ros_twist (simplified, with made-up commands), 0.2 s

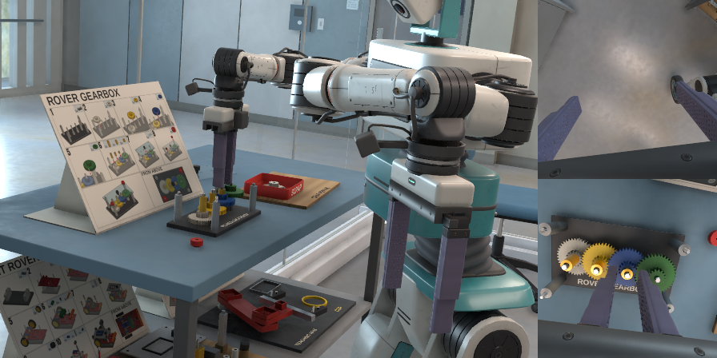R 384 -295 940, 0 0 -100, -64 -77 0, 28. L 314 516 994, 0 0 -100, 0 -100 0, 128. Base. Camera 756 1340 1351, -27 -93 -23, -96 26 8

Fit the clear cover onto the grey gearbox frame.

right_twist: {linear: {x: -0.002, y: -0.063, z: 0.119}, angular: {x: 0.00, y: -0.01, z: -0.48}}
right_gripper: {position: 0.034}
left_twist: {linear: {x: 0.000, y: 0.000, z: 0.000}, angular: {x: 0.00, y: 0.00, z: 0.00}}
left_gripper: {position: 0.128}
cmd_vel: {linear: {x: 0.000, y: 0.000}, angular: {z: 0.00}}
